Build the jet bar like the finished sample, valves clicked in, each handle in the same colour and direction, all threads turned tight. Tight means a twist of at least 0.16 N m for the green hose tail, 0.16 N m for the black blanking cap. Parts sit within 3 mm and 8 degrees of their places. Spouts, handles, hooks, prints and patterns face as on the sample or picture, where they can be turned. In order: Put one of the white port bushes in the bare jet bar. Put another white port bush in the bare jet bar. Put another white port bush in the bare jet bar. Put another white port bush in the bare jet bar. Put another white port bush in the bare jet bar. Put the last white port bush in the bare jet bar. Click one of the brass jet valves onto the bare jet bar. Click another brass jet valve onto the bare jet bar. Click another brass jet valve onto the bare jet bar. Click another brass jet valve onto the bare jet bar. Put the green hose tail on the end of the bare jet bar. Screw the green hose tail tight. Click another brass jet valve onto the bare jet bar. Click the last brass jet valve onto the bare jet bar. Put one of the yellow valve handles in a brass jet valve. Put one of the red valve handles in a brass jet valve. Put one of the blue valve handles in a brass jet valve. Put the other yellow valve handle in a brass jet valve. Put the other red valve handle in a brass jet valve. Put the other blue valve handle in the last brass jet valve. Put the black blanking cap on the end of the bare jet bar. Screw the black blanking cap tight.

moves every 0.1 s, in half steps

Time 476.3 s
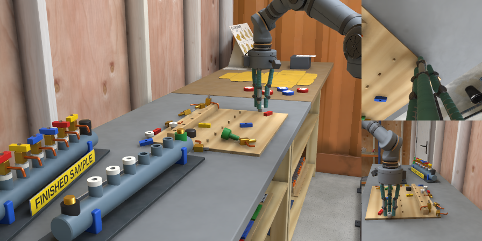C517 R569595624500600500540500592024e592501574

R492454488
R476452455
R458462425
R447470410
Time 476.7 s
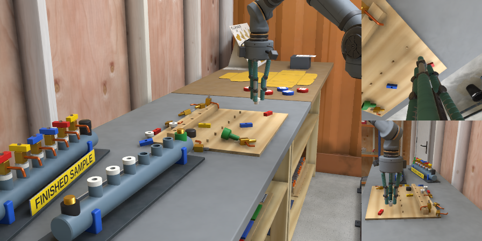C517 R562586613499600501540499592024e590491567

R446474408
R446480408
R446482408497502499500
R446486408
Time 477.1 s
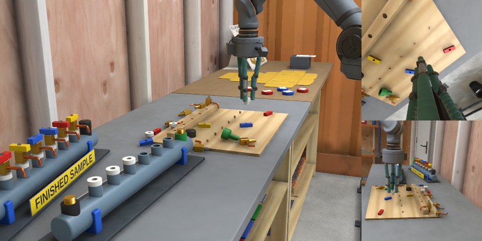C517 R550581593500600501540499591024e584480553

R446488406
R446488406
R446488406
R446490406498502501500e478484450
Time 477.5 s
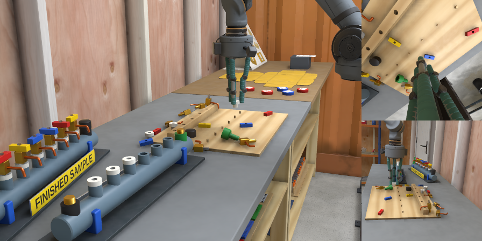C517 R538579572500600501541499591024e577475539

R444490408
R446490408
R446490406
R446490406
